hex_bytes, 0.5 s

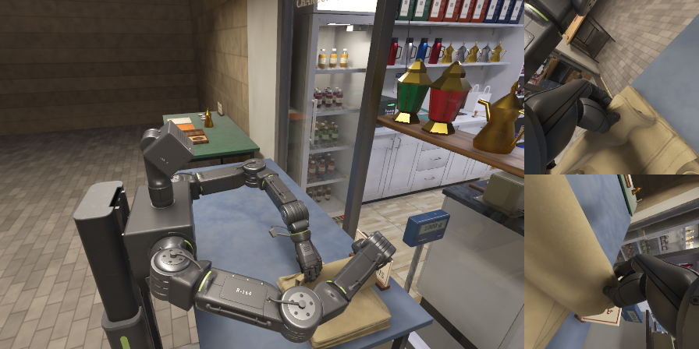R 341 664 716, 39 91 17, -31 -5 95, 0, tips 16 39 101, 17 54 107, 1 49 105, -10 41 101, -24 44 92. L 137 664 653, 10 99 9, -33 -6 94, 1, tips 15 -38 101, 19 -53 106, 4 -51 105, -11 -49 104, -23 -47 92. Base. Camera 835, 0 43 90, 100 0 0

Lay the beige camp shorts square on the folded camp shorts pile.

89565494F7887EF7F8FFF80080080080080080080080080080080080080080080082564E96978D8097F7FFF800800800800800800800800800800800800800800800800800800
